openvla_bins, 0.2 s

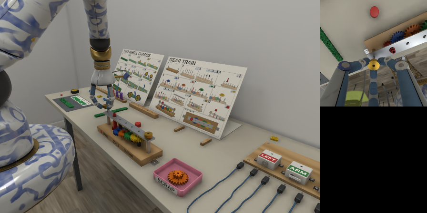R -221 -6 833, -2 93 37, -23 35 -91, 22, tips 0 -19 146, 17 10 146, -16 9 146. Base. Camera 415, 1 -93 -37

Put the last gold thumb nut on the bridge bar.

131 129 129 128 128 128 13 128 128 128 128 128 128 128 128 128 128 128 128
